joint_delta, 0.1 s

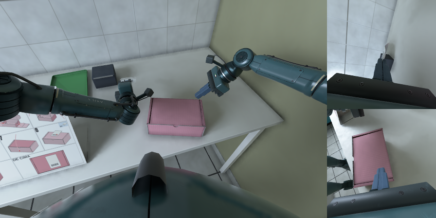R joints 71 45 -83 75 112 -62 -65, 552 -180 958, 6 60 -80, 99 -11 0, 0. L joints 81 20 -122 88 -4 -78 35, 628 120 970, 97 15 -20, -20 -5 -98, 0. Torso joints 473. Base. Head -4 49. Camera 107 -5 1397, 65 -4 -76, -6 -100 0

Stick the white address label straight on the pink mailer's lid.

R500500500500500500501500 L484458499543487427494500 B500500500 E500499
